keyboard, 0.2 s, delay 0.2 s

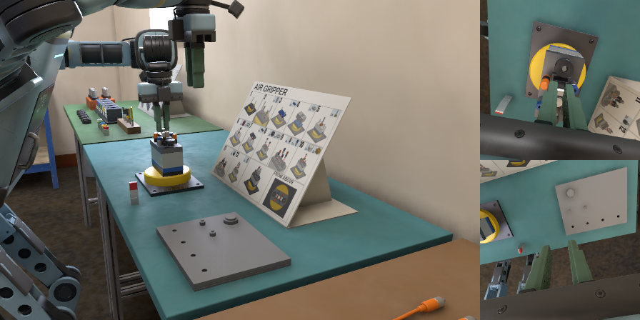R -87 75 819, 0 100 1, 43 1 -90, 23. L -214 227 1118, 0 100 1, 90 -1 43, 9. Base. Camera 381, 0 28 96, 100 1 0

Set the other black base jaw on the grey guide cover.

L> z15
